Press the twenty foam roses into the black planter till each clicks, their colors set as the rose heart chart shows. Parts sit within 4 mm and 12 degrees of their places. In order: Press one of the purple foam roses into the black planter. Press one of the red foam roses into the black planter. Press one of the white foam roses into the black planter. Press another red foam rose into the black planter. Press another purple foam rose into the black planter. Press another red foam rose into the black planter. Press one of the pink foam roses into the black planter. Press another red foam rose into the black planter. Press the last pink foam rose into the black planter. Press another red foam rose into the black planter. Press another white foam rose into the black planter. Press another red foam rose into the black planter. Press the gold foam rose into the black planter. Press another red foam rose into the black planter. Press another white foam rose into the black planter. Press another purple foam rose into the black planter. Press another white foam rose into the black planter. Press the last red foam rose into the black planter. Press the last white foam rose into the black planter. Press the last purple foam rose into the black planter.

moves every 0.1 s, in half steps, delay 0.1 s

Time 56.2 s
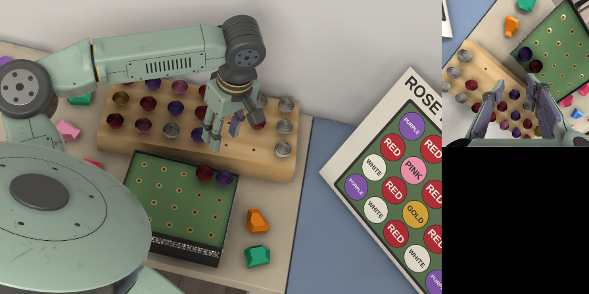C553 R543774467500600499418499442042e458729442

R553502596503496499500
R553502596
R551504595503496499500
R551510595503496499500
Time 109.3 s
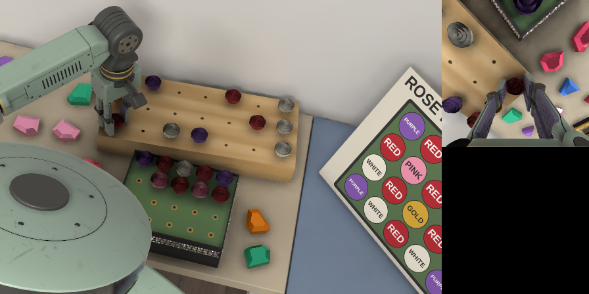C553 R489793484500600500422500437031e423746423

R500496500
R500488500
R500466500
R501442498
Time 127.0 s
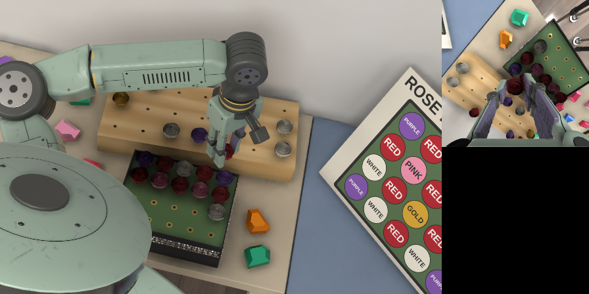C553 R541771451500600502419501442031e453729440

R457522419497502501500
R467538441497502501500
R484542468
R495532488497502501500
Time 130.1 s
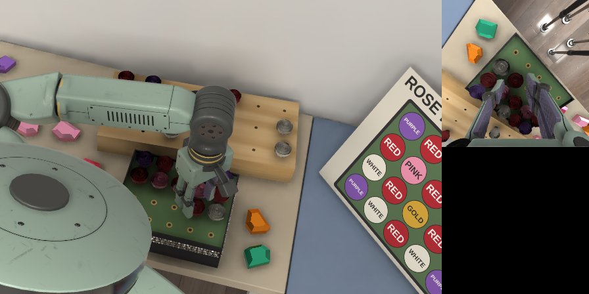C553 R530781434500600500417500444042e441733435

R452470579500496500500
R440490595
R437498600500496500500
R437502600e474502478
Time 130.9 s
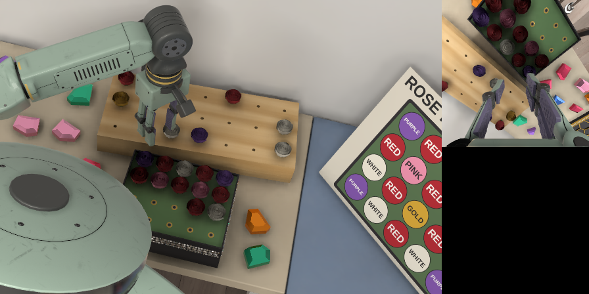C553 R509773468501600500420500440042e431735428

R439504601502496501500
R440510599
R445520591
R460542565503498502500
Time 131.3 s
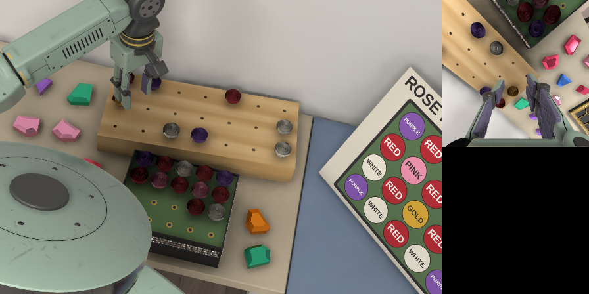C553 R496774489501600499421500438042e432738430

R478560538503496502500
R491556516
R497540505
R500518500
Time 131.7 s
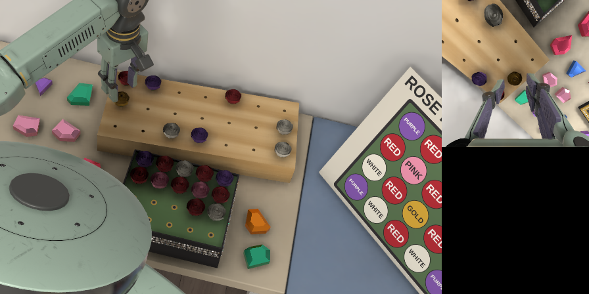C553 R490784498500600500422500437042e432743432

R500508500
hold
hold
hold
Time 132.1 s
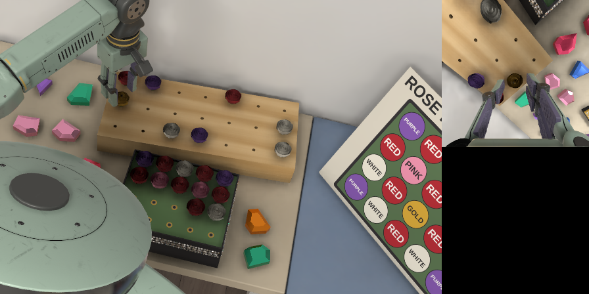C553 R490786498500600500422500437042e432744432

R502514501
R502528501
R502534501
R500526500500500500481
R500516500
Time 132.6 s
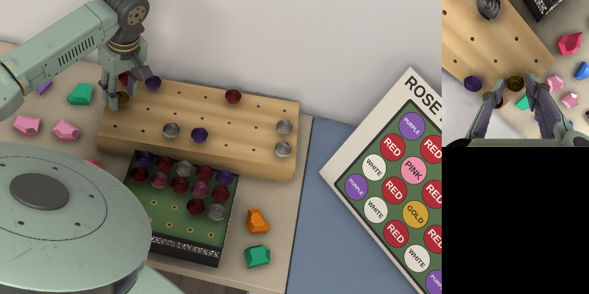C553 R491791499500600500422500437042e431746432

R500508500
hold
hold
hold
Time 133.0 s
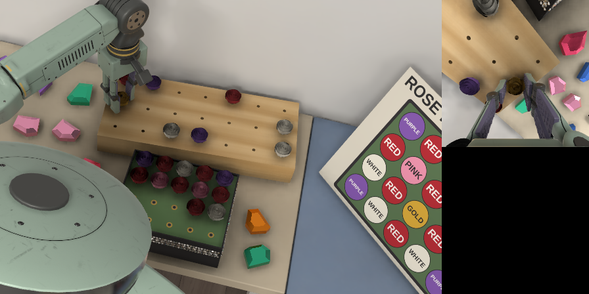C553 R491793499500600500422500437032e431748432

hold
R500496500
R500488500
R500466500
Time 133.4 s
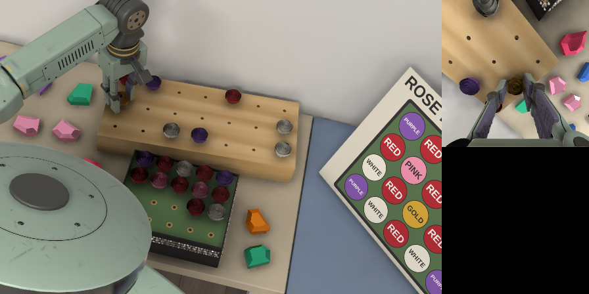C553 R491792499500600500422500437031e431747432

R501442498
R505424491
R509422480498502499500
R521440456
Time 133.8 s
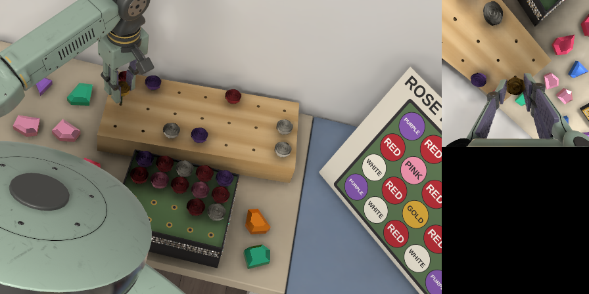C553 R491782498500600501422500437031e433742432

R532460433500502500500
R540480415499504502500
R544492408
R545502406498504499500
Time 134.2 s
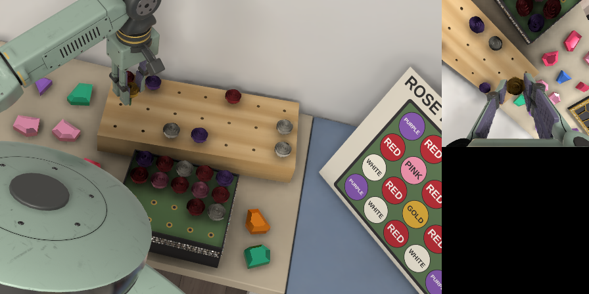C553 R497772486500600501421500439031e431737429

R545502406
R544500405498504499500
R544500408
R545500406498504499500e502482492
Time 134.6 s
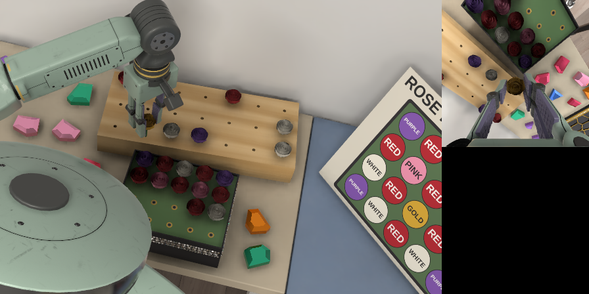C553 R506772466500600501420500441031e429735425

R545502406e507480495
R545502406498502499500e511478497
R546504409498504499500e514480504
R537516424e514490508
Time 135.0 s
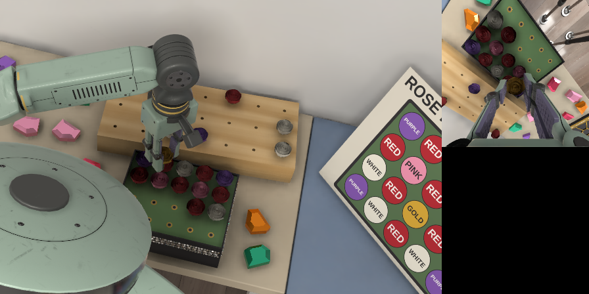C553 R515772447500600501419500442031e430731424

R529530443e511496509
R516536468497502498500
R507528488
R501516498
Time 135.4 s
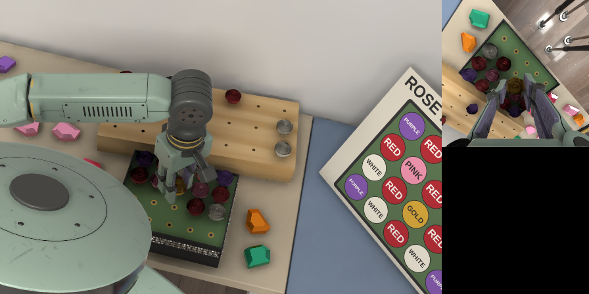C553 R521777435500600501417500444031e432729426

hold
hold
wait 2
R500504500
R497510501
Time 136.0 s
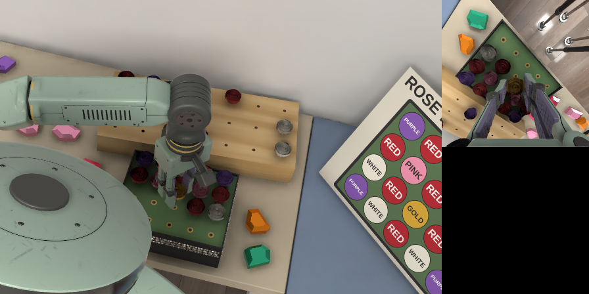C553 R521779435500600500417500444031e432731426

R497520501
R500528500
R501532498
R500532500
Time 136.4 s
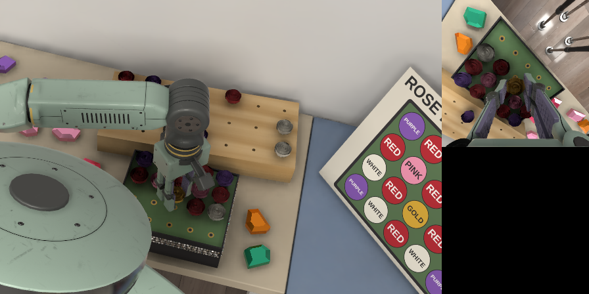C553 R521782435501600500417500444031e431732426

R500528500
R500524500
R500514500
hold
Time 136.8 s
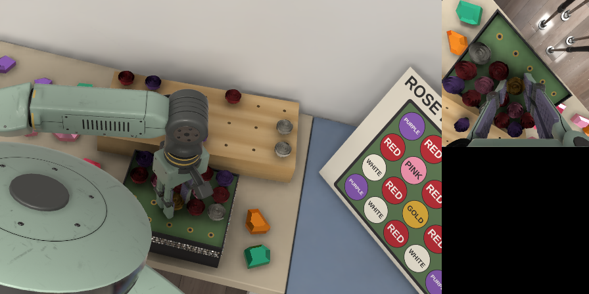C553 R521788435500600500417500444031e431735427

hold
R500504500500500500514
R500502500500500500511
hold
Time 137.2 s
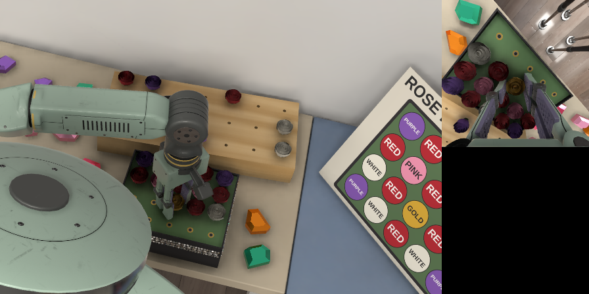C553 R521789435500600500417500444036e431735427

hold
R500498500
R500494500
R500476500
R499454502
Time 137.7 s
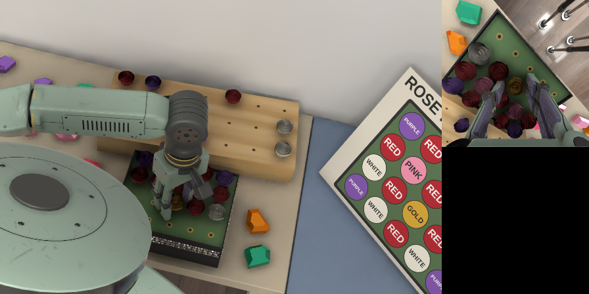C553 R521789435500600500417500444042e431735427

R496438511500498500500
R490434524
R479448555499498502500
R471470582499498502500e496498495
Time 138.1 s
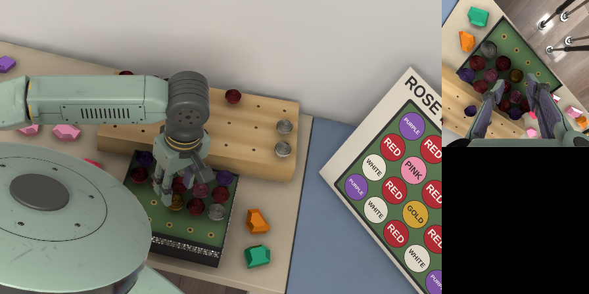C553 R520777437500600500418501443042e431731426

R464488602500496500500e496510500
R462496605
R462500605502498501500
R461502602502498501500
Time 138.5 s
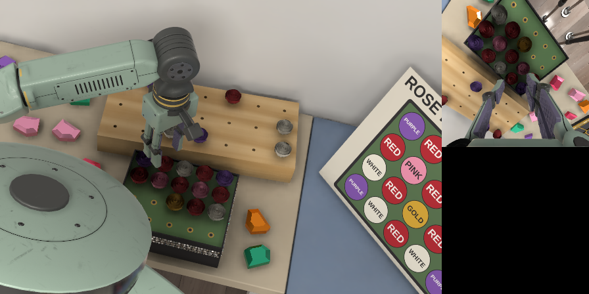C553 R514773453500600499419500442042e430733426

R462502605502496501500
R461502607
R461502607502496501500
R461502607
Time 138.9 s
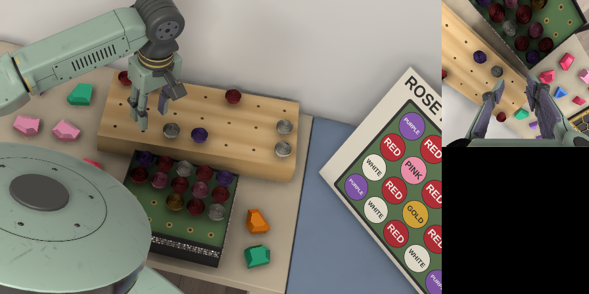C553 R506773477500600499420500440042e433736429

R463502603
R463504603503498502500
R463512603503496502500
R465524595
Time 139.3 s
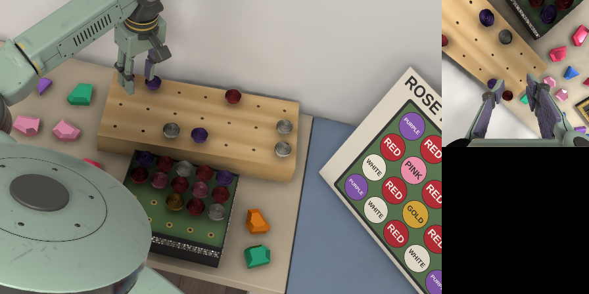C553 R498773498500600499421499439042e439737435

R474544568503498499500
R486560540
R495554516503498502500
R500540504
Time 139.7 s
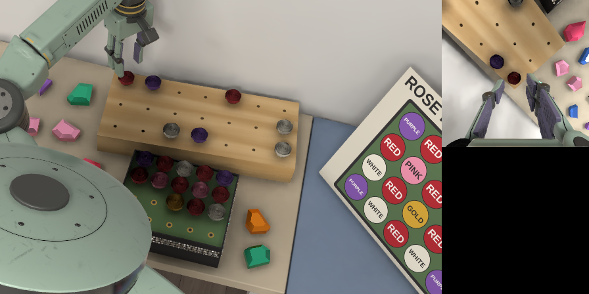C553 R492781513501600499422500438042e444742440

R499518502
hold
R500502500
hold
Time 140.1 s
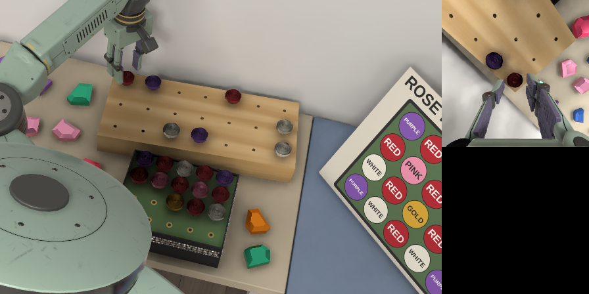C553 R492786513500600500422500437042e443744440

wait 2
R502514501
R503530499
R501534498
R501526498500500500481
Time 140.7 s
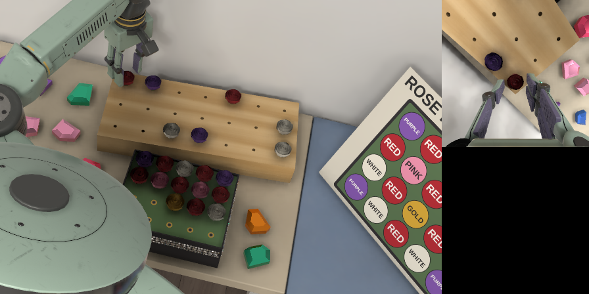C553 R492789513500600500422500437042e442746440

R500514500
R500508500
hold
R500502500
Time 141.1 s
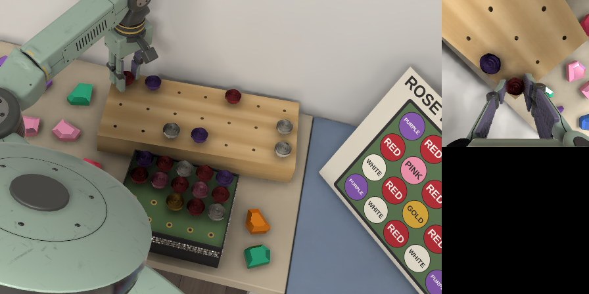C553 R492793513500600500422500437033e442747440

hold
hold
R500498500
R500490500
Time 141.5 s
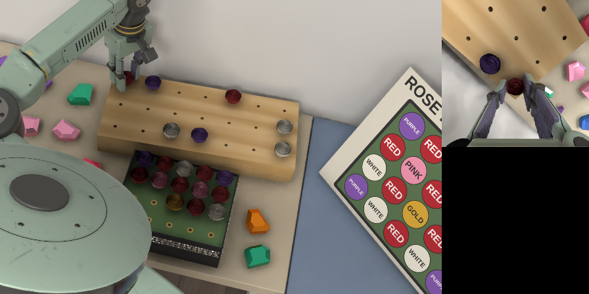C553 R492793513500600500422500437031e442747440

R500464500
R501440498
R503424490
R507420476500502500500
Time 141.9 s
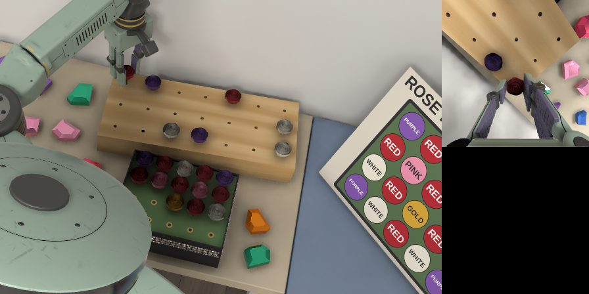C553 R492786513500600500422500437031e443744440

R513430445
R520450414498502499500
R525474397498504499500
R528490389
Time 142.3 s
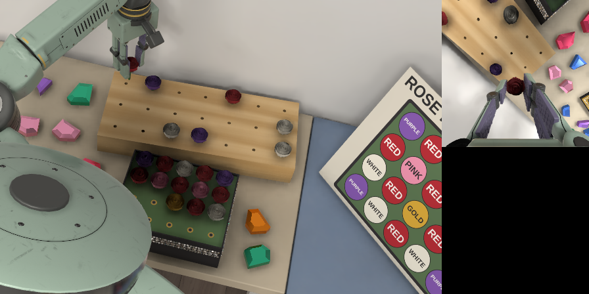C553 R495772503500600501422500438031e440737436

R528498389497504501500
R528500389
R529502387497504498500
R528502384e472490468
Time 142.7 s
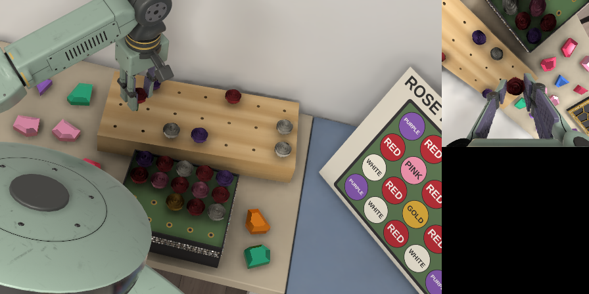C553 R501771480499600501420500440031e431735428

R527500386498502499500
R530500385497504501500
R529504387
R527508391
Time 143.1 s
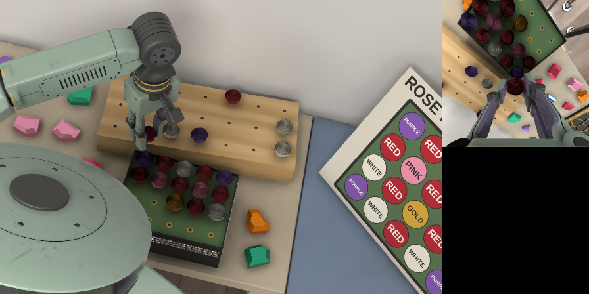C553 R506771457500600501419501442031e426733422

R523522409497502498500
R517538436497504498500
R508542466
R504532486e494508499
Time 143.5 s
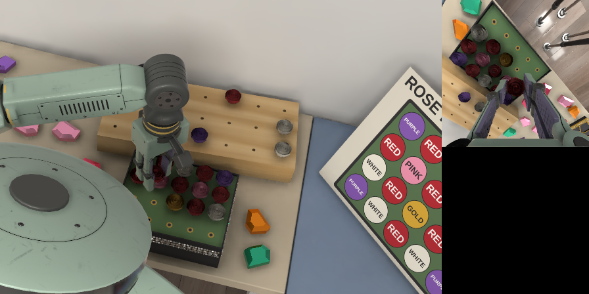C553 R511775438500600501417500443031e425732419

R502518497
hold
hold
hold
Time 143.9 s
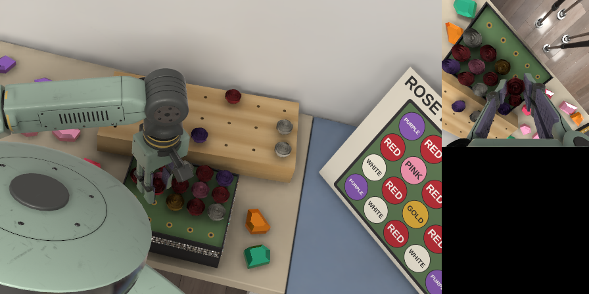C553 R511780437500600500417500444031e424734419

hold
R499504502
R499510502
R500518500
R500526500
